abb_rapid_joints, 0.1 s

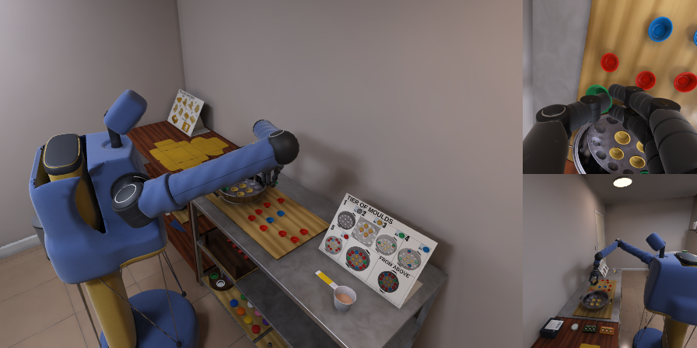R joints 115 21 -111 106 -66 7 -29, 779 22 146, 22 10 -97, -89 -39 -24, 0, tips 0 -10 176, 15 7 178, -15 8 177. Torso joints 584. Base. Camera 60 -1252 1093, 39 76 -52, 90 -44 2
MoveAbsJ [114.9,21.0,-111.0,106.0,-65.6,6.8,-28.7], vmax, fine, tool0;
g_MoveTo 0.0;
Set_thumb [0.0,-10.0,176.3];
Set_index [15.2,7.1,177.8];
Set_middle [-15.2,8.5,177.5];
Set_torso [583.9];
Set_base [0.0,0.0,0.0];

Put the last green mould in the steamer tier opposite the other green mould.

MoveAbsJ [114.8,17.0,-109.6,106.1,-65.8,6.9,-25.4], vmax, fine, tool0;
Set_thumb [0.0,-5.5,174.5];
Set_index [15.2,3.6,176.0];
Set_middle [-15.2,4.9,175.9];
